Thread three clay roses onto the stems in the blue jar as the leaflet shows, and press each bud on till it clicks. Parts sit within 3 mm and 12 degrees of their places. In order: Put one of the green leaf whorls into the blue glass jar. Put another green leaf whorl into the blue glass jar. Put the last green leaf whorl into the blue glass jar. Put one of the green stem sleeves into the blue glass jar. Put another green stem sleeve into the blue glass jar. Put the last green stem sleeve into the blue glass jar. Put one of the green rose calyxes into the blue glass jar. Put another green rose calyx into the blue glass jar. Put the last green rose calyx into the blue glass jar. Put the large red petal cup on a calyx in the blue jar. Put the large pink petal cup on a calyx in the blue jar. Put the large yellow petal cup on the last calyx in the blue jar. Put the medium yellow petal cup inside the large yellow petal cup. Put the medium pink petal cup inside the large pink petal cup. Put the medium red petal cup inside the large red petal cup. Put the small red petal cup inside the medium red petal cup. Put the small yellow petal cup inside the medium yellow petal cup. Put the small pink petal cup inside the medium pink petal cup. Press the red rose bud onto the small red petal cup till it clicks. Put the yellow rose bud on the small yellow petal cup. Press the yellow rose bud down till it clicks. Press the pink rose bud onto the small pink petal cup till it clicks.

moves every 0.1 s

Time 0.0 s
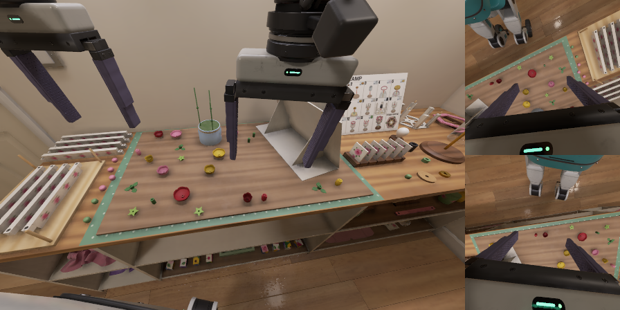C544 R519555304500600500401500513128e589500279 L434545320500600500401500514128e389488261

R500500500500500500460 L500500500500500500460
R508499505500506500460 L501500501500494500460
R522498514500516500460 L504501503500485500460
R533498521499523501460 L506501504499478500500
R539498524498528501460 L506501505498474500460
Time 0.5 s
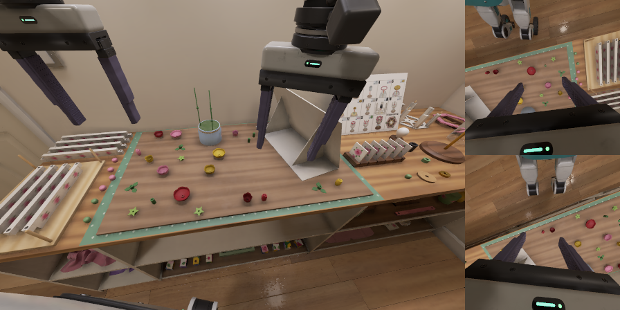C544 R529554311499600499408500539088e594501277 L436545321500600499401500488092e391486261

R543498527497531501460 L507501506497471499460e507499510
R545497529497533502460 L508502506496468499460e505503512
R548497531496536503473 L509502506495466497460e503505512
R551497532496538505500 L511501505494465496466e505500508
R551496534496539508500 L511502506493463494500e506496503
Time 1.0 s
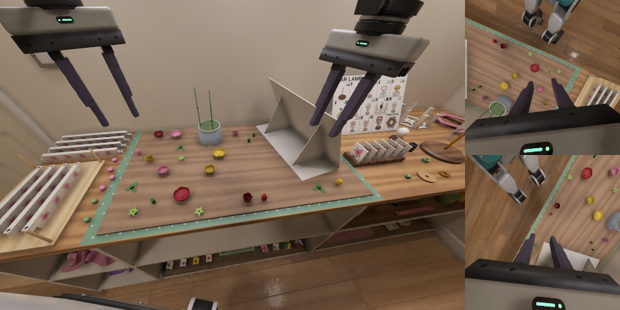C544 R556552328489599494455500589040e604505272 L441546325508599491428500430047e395485267

R552496536497540510500 L512502507493462492500
R552497537498540511500 L513501508494462489500
R552496539500540513500 L513501509495462486500
R552495540503540515500 L513500510496462484500
R551494540506540516500 L514499511498463483500
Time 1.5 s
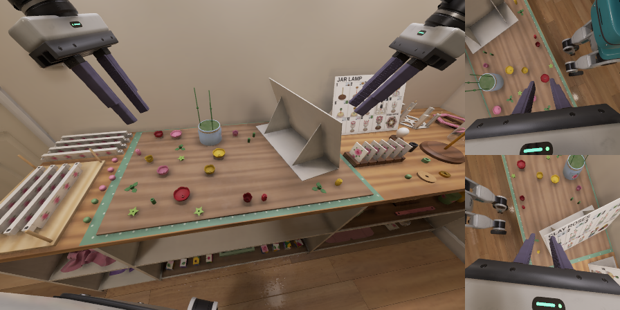C544 R585550350463592511531501595040e610511271 L448547330538592498495500400039e392487264

R550494540508538515500 L513499511501464482500
R549493540511536515500e517508486 L511499512503465482500
R546493539513534514500 L509499513505468482500
R544493536515532512500 L509498512507470483500
R540493533515529509500 L507497511509473485500e489505468
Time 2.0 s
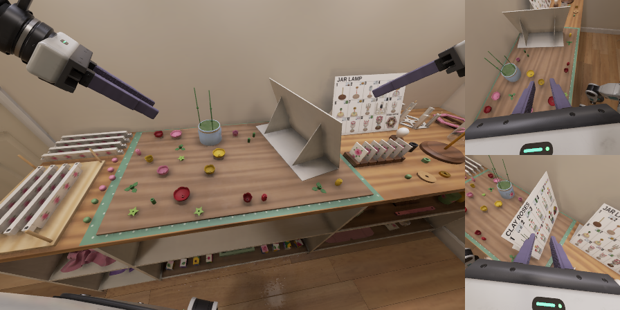C544 R611547370462574555583501556040e619517264 L454546337557574537555500416039e379495248

R537493528515525507500 L505497511509477488500
R524495520511517505500 L503498508507484492500
R509497509506507502500
L500500501501499499500
hold
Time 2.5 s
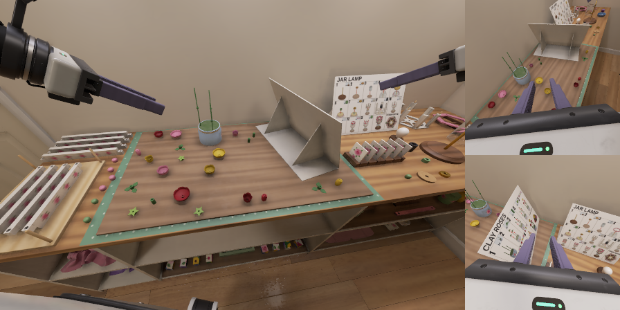C544 R620545377471564571592500538040e625520258 L455545339555564553570500428039e379493240

hold
hold
hold
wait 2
B503500505
B513500519
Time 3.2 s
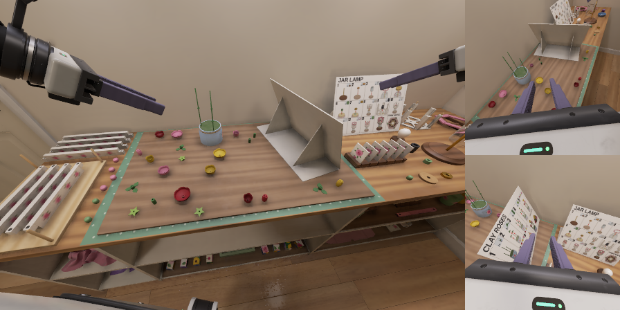C544 R620545377471564571592500538040e625520257 L455545339555564553570500428039e379493240

R499501502 L499500501 B526501536
B535502549
R498502504 L499502502 B538502554
B534501549
B524501535
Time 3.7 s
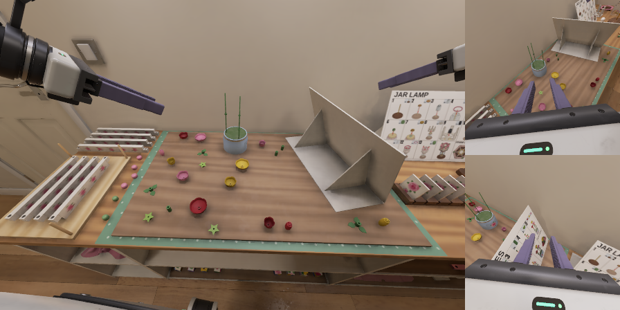C544 R619545377470564571592500538040e625520255 L455546339555564553570500428039e379493239

B511500516
R502498496500501500500 L501498498
hold
hold
hold
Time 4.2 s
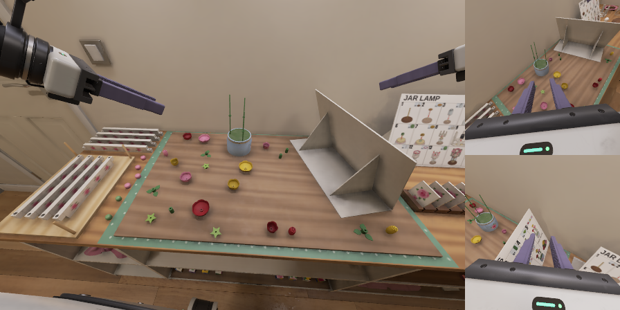C544 R620545377471564571593500537040e625520258 L455545339555564553570500428039e379493240

hold
L500500500
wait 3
L499500501
L497499503502500501500
L494499505504500502500
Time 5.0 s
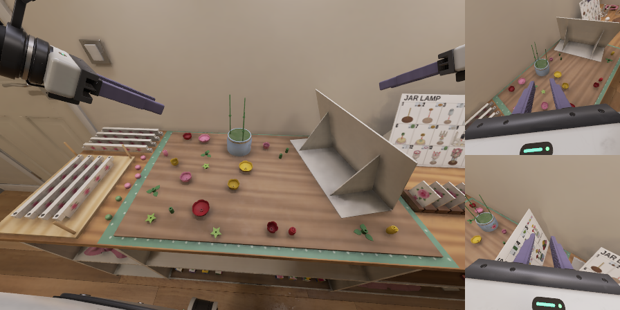C544 R620545377471564571593500537040e625520258 L454545340555564554570501428039e378493240

L492498507505501503500
L490498509506501504500
L487497511508500504500e495507498
L485496513510501505500e494509498
L483496515511501507500e495508498
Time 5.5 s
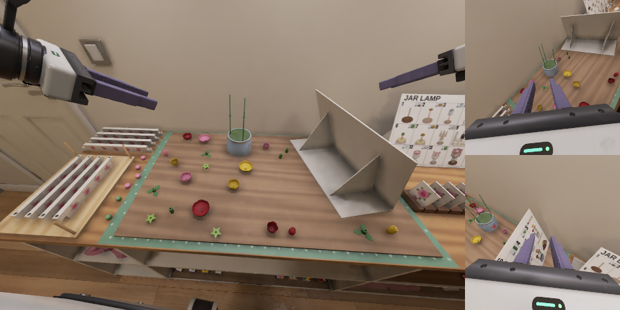C544 R620545377471564571593500538040e625520258 L448544345551560562567517428039e376496239

L481495516512501508500
L480494517513501508500
L478494517514501509500e493511497
L477493518516502511500e492514498
L477492519516502512500e493513498
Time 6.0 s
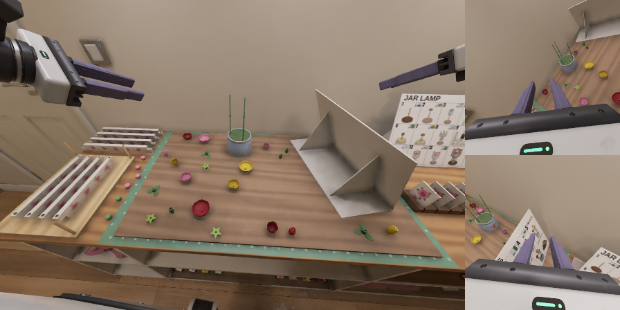C544 R620545377471564571593500538040e625520258 L436540355543550575560547435039e373503237

L477491518517502513500e494513499
L477491518518503515500e493514498
L478491517518503516500e494514500
L480491516518503517500e494515500
L482491515519504518500e495515501
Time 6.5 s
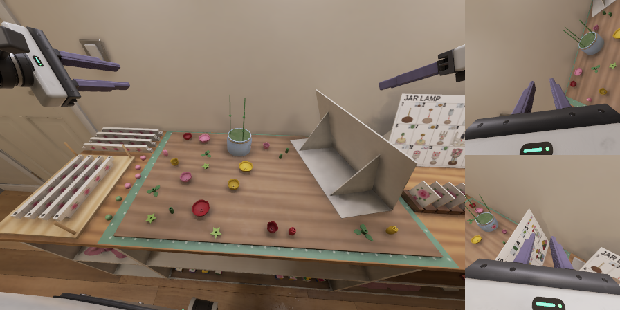C544 R620545377471564571593500538040e625520258 L424535364536534587537581454039e369511237

L484492514519504520500e494518502
L488493513519504521500e494520504
L492494512520505522500e495520505
L496495510520506523500e496521506
L502496509520506524500
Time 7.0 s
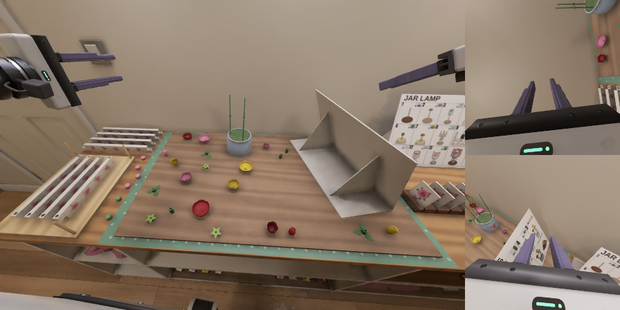C544 R620545377471564571593500537040e625520258 L419532371535514593495599487039e366522239

L508498507520507525500
L512501506520508526500
L517504504520508527500
L523506502520509528500
L528509500520510529500
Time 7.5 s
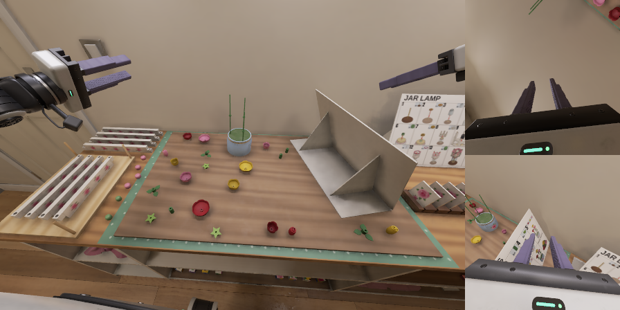C544 R620545377471564571593500537040e625520258 L427533374547500588447580528039e365534245

L532514498520511529500
L535518496520512530500
L538521494521512530500
L540524493521513531500
L540530491521514531500
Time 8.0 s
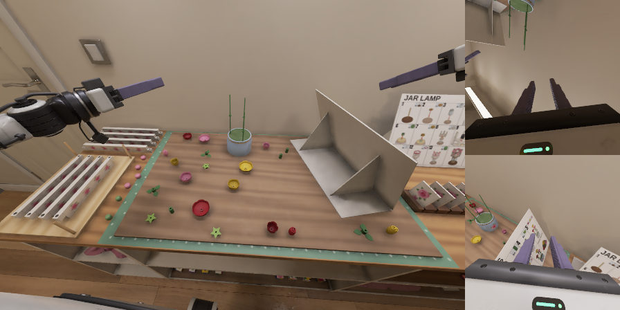C544 R620545377471564571593500537040e625520258 L447544371567500575427522565039e367544255

L539532490521514531500e507508519
L538536489521515532500
L536536488521516532500
L532540489521515531500
L529541490521516531500
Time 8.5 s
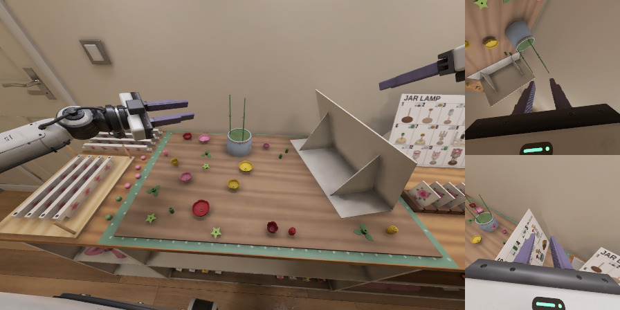C544 R620545377471564571593500537040e625520258 L468563366581519556457453577039e372548266

L525542491521516531500
L519541494521516530500
L514540496520516530500
L510538498519515529500
L506536501519515528500e511496517
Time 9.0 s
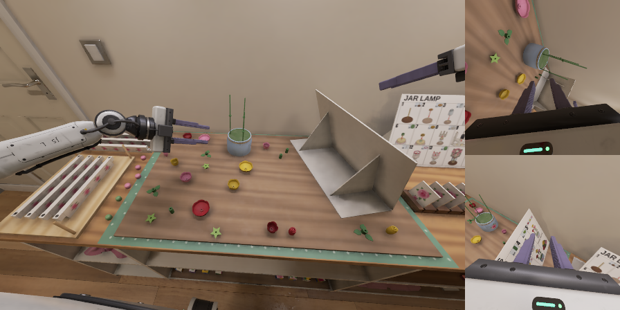C544 R620545377471564571593500537040e625520258 L478586363577547544519418554039e378550276

L503533504519515528500
L499528507519514527500
L496525509518513526500
L494521511517512526500e511494514
L493516513516512524500e511491514
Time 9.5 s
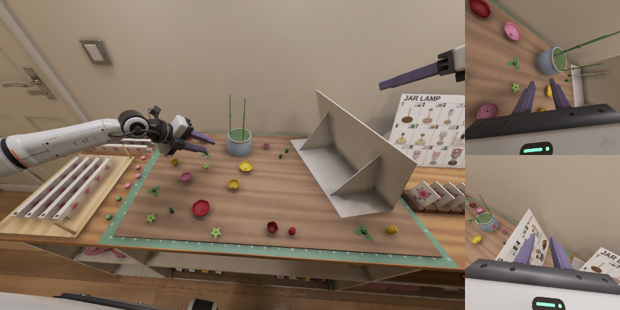C544 R620545377471564571593500537040e625520258 L478602367558568545571430513039e384548285

L492512515515511523500
L491509515514510521500
L491505516514509520500
L492503515513508518500
L493501514511507516500e508492508
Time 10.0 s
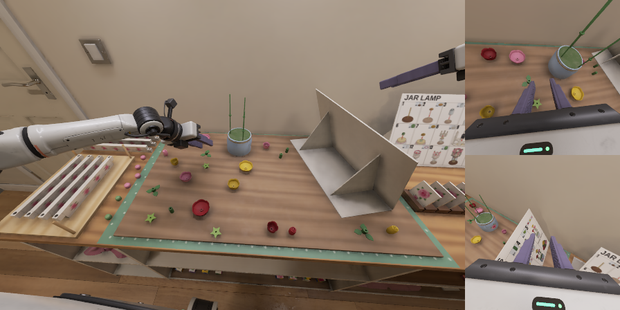C544 R620545377471564571593500537040e624520258 L473606375539574555592465482039e389545291

L493499514510506515500
L494496513510505514500
L495497511508505512500
L496497509507504509500
L497497508506503507500
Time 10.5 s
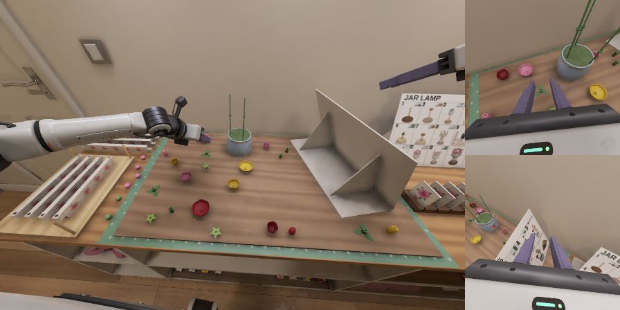C544 R620545377471564571593500537040e625520258 L470605382528572563595491469039e393543294

L498497505504502506500
L498498504502501504500
L499499502501501502500
hold
hold
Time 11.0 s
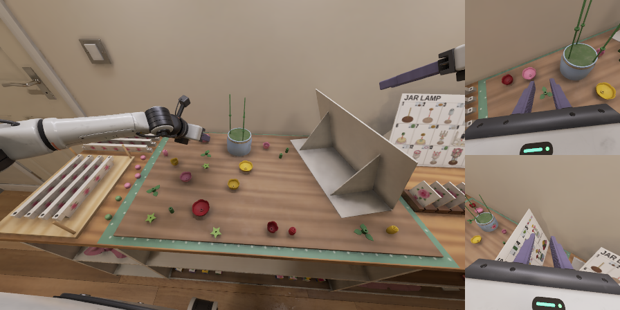C544 R620545377471564571593500537040e625520258 L469603384524571566594500466039e394542294

R501504493500500500488 L500506500500500500488
R501510485 L500514500e503503502
R502515477500498500500 L500519499
R503518471500496500500 L501520500
R503522464500493501500 L500519500
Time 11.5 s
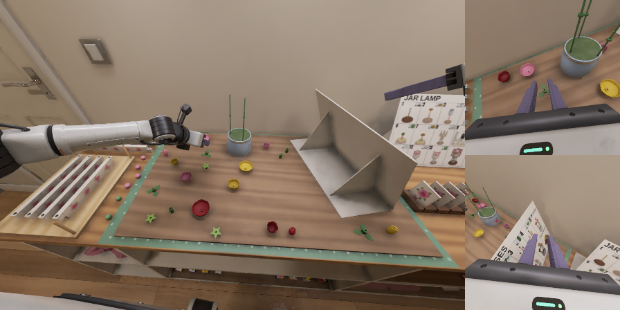C544 R621551367470564570592500540028e631524247 L469611384524571566594500466027e395545295

R503526460500490501500 L500513500
R503528458499489500500 L500506499
R503527458499488500500 L500502500
R503527457500487500500
R503527457500487500500
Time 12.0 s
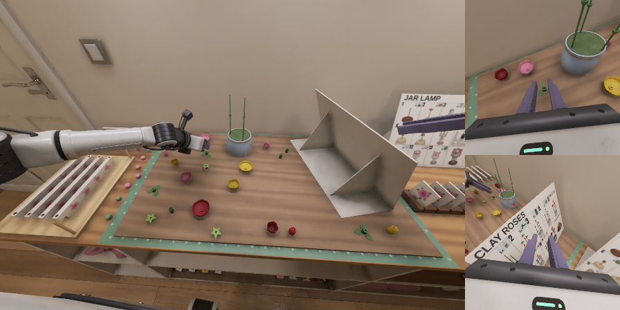C544 R623566344456564563582499558028e638533229 L469615384524571566594500466027e395547295

R503526458499486501500
R503527458499485501500
R503528458499486500500 L500500500
R504527457499486500500
R503527457500486500500
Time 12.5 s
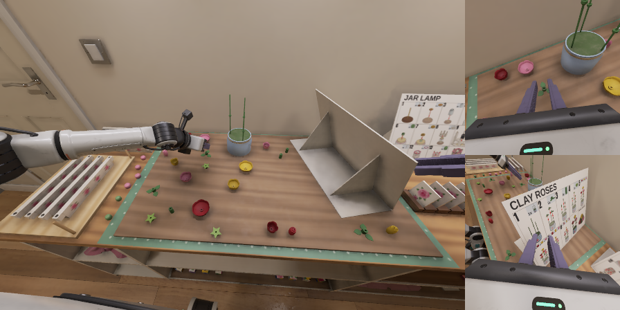C544 R625581321441564549564500577028e639537217 L469615384524571566594500466027e395547295

R503528458500486500500
R501528459499486500500
R497530461499486500500
R490533465499487500500
R483534472500488500500
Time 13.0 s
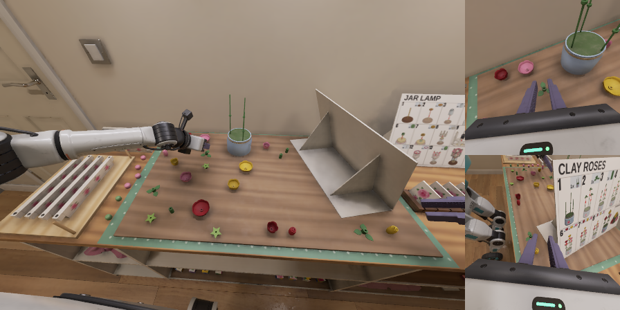C544 R624598298430564532542500591028e638539211 L469615384524571566594500466027e395547295

R472532486500489500500
R466529499500491499500
R467523505499493499500
R472518507499495500500
R479513506500497500500
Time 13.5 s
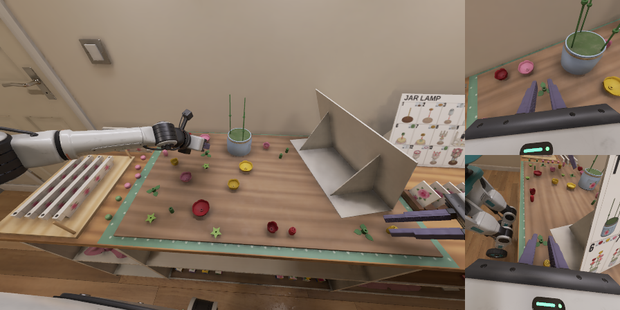C544 R608612296426564520527500596028e639541216 L469615384524571566594500466027e395547295

R486508504
R493504501
hold
hold
hold
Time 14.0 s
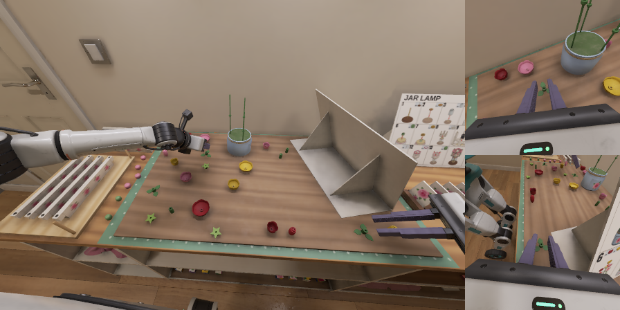C544 R604615297426564520526500597028e639541217 L469615384524571566594500466027e395547295

L501508503
L503517506
L503520506
L502517504501500499500
L500513502
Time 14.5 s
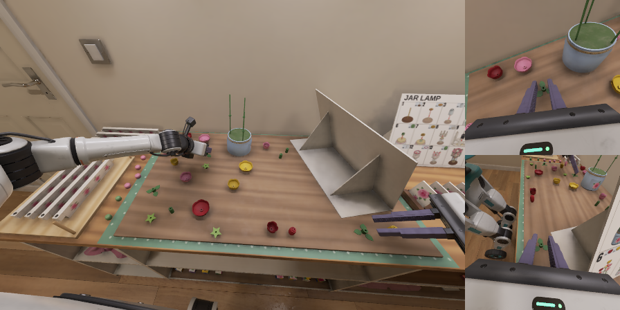C544 R604615297426564520526500597028e639541217 L470623386524570567594500466027e398551296

L501509500
L501504500
hold
hold
L500500500500500500480
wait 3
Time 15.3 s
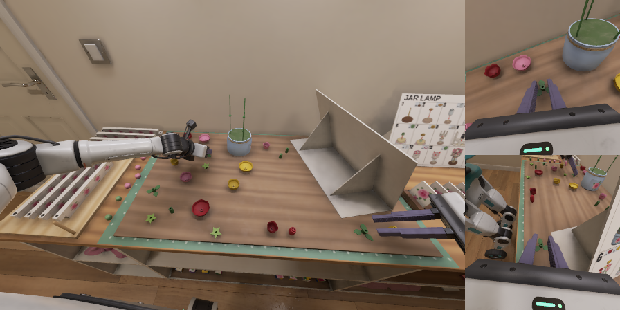C544 R604615297426564520526500597028e639541217 L470625386524570567594500466022e398553296

hold
hold
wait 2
L500491500
L500480500
L503470499499499500500e498483502
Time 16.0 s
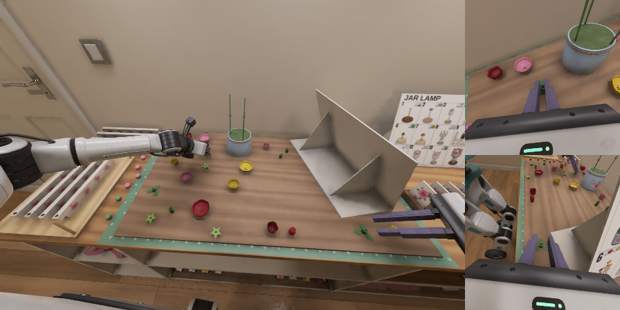C544 R604615297426564520526500597028e639541217 L470621386524570567594500466013e398551296

L508462499e501480504
L516457499500499501500e505479506
L522454499500498500500
L526454498500498500500
L528455498500498500500
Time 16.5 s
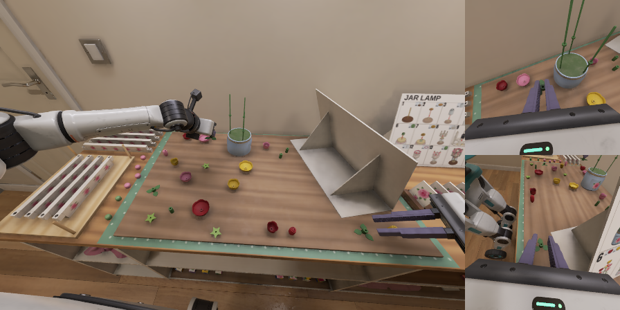C544 R604614297426564520526500597028e639541216 L480597385522570567595500469013e401540300

L529456498500498500500
L529456498500498500500e524478511
L530456499500498500500e527474510
L530456500500498500500e529476509
L530457501500498500500
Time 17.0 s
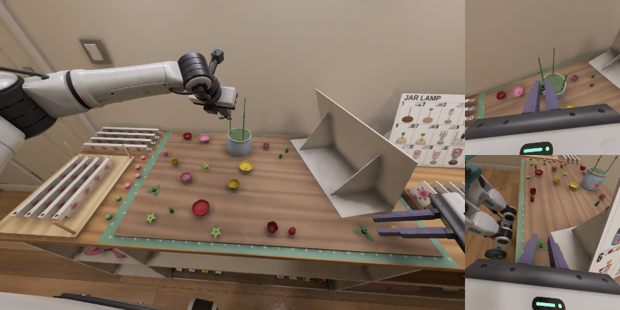C544 R604614297426564520526500597028e639541217 L496572385520571568596500473013e415528306

L530460504500498500500
L526474511
L521489518501499500500
R500500501 L513500519
L506506515
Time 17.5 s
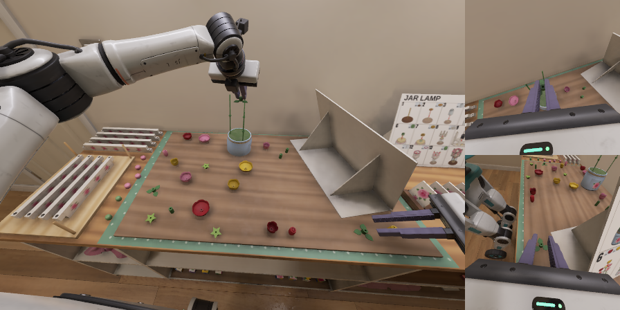C544 R604615297426564520526500597028e638541217 L509561391518571568597500475013e432523309

L501505508
L500502502
hold
hold
hold
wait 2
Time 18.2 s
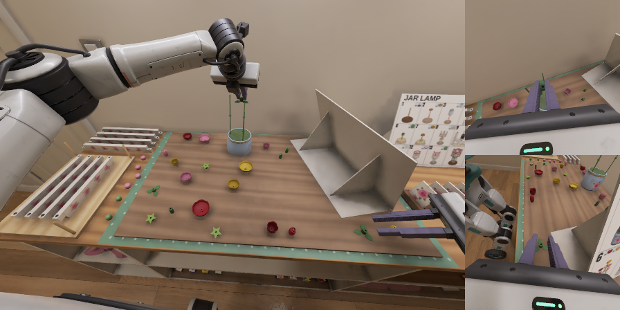C544 R604615297426564520526500597028e639541217 L509562394518570569597500475013e433524309

L502499508
L505499517
L508499524
L508498527
L507500522
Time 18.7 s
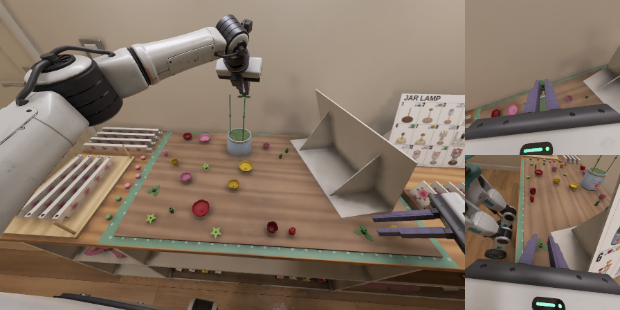C544 R604615297426564520526500597028e638541217 L512562404518571568597500475013e442525310

L504503515
L502504507
L500503502
L500502500
hold
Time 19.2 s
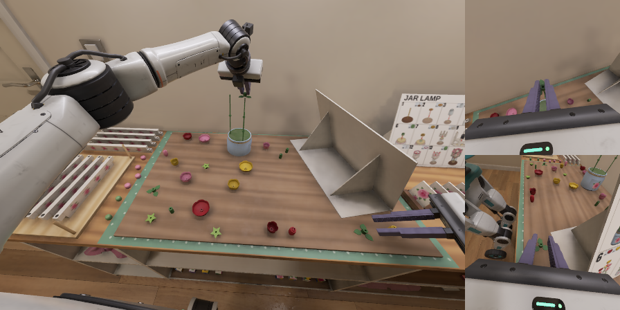C544 R604615297426564520526500597028e639541217 L513563407518570569597500475013e447526310

hold
hold
R496508501 L500501500
R493517502 L500502500
R494520502 L500504500
R496518501 L500504500
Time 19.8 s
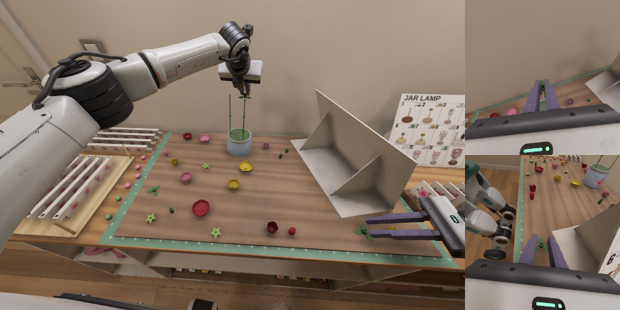C544 R602621298426564520526500597028e638542219 L513564407518570569597500475013e446527310

R498514501 L500504500
R500509500 L500504500
R500504500
R500502500
hold
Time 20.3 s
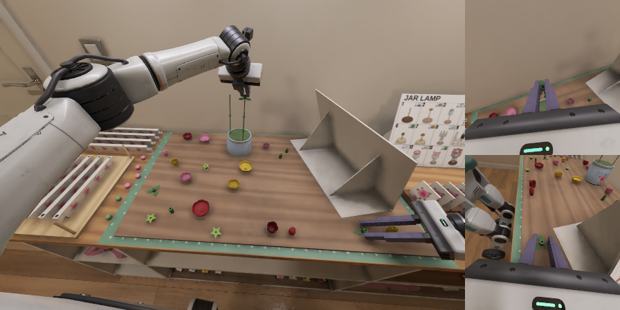C544 R601625298426564520526500597028e638544221 L513566407518570569597500475013e446527310

hold
R500500500500500500480 L500509500
L500518500
L500523500
L500524500
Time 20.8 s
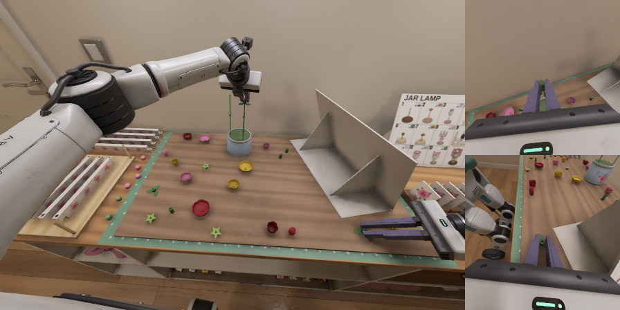C544 R601625298426564520526500597013e638544221 L513572407518570569597500475013e445530311

L500526500
L500525500
R500500500500500500495 L500521500
R500499500500500500504 L500516500
L500511500
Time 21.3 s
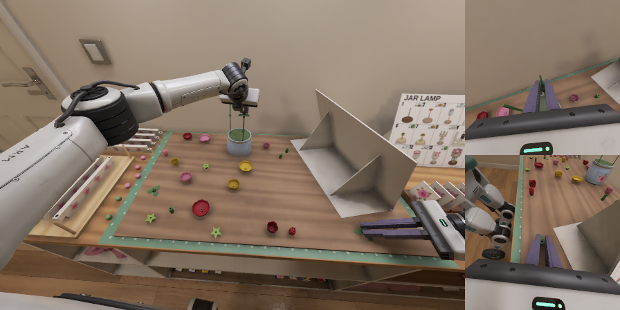C544 R601625298426564520526500597012e638544221 L513585407518570569597500475013e445536311

L500505500500500500510
L500502500500500500509
hold
hold
hold
hold
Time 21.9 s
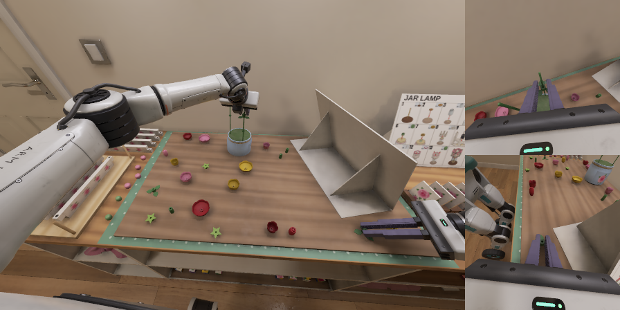C544 R601625298426564520526500597013e638544221 L513586407518570569597500475022e445537311

hold
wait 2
R500492500 L498493494
R499482500 L496486486500500500506
R493474498500502500500 L494478479
R485470497500505500500 L494472474
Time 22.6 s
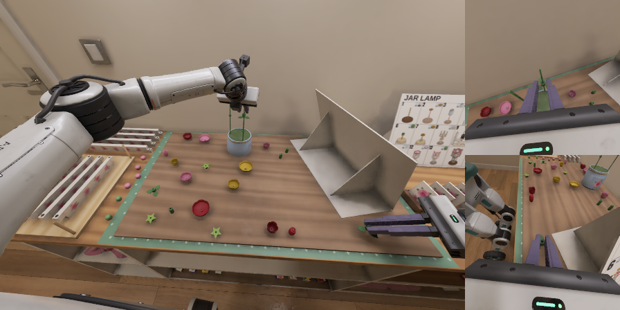C544 R599616298427565522528500596013e639542217 L512579400518570569597500475022e439534311

R472473495500509501500 L494465471
R461476494500511501500 L495460469e482474495
R458476501500513501500 L497457469
R459474510500514501500 L499456469
R461473518500514500500 L500456471
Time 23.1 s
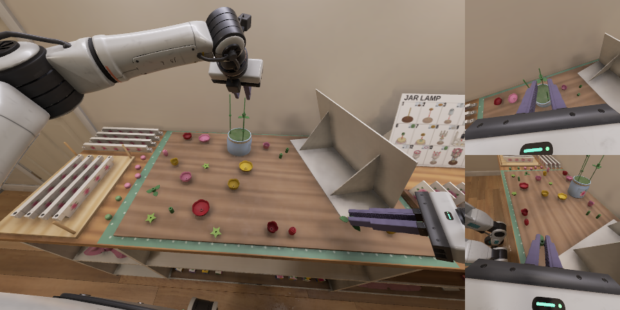C544 R578602299434565538550500587013e637538203 L510555383518570569597500475028e429521308

R465472522500515500500 L498457471
R468472524500516501500 L489464469
R470474524500516501500 L480473469499501500500
R471478526500516501500 L471488473498502500500
R473481529500516501500 L464503477
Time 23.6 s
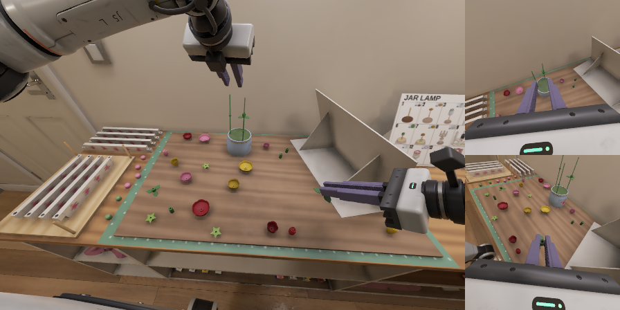C544 R560588313448565556573500568013e638539211 L500541367519570568596500473028e418513303

R476486533500517500500e501502549 L460515481498501501500
R478492538500518500500 L458523484498502501500
R479496542501518500500 L456527486498503501500
R479499543501519500500 L456529487
R477495540500519500500e473505569 L457529487498502500500
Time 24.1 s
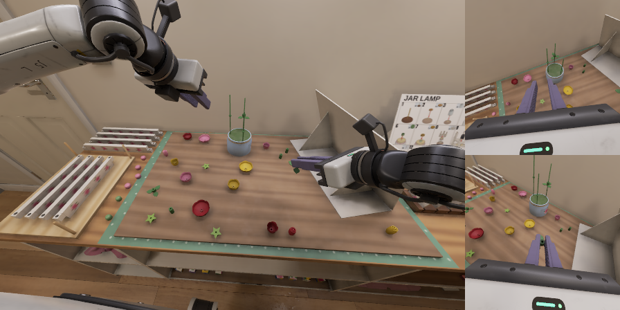C544 R547585334469565570591500541013e634542244 L476555358521572566595500470028e394522293

R473487535500519500500e466498568 L457529487498503501500
R470480530500519500500 L457528487498503501500e463517464
R468476527500518500500 L457528486498502501500e465514460
R467474523501517500500 L458530486498502501500
R467474521501516500500 L460532486498503501500
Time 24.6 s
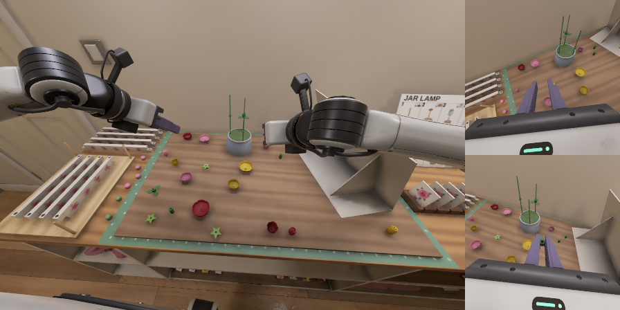C544 R529572349494564576600500508013e609537278 L452571350523574563594500465028e374532272

R466472520500515500500 L462533485498503500500
R466472520500514500500 L464536484498502500500
R465475521500514500500 L468539484499502501500
R465478524501513500500 L472541484499502501500
R472489523501510500500 L476543483499502500500
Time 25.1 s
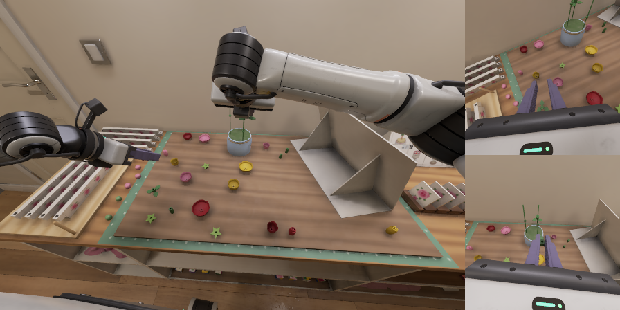C544 R510559361515565574598500480013e575527293 L434593341526576560592500461028e365538248

R484507521501507500500 L480545482499502500500
R495517518501504500500 L484542483499502501500
R501518512 L487537486
R502512506 L490530489499501500500e499502492
R501505502 L493521492e500502495
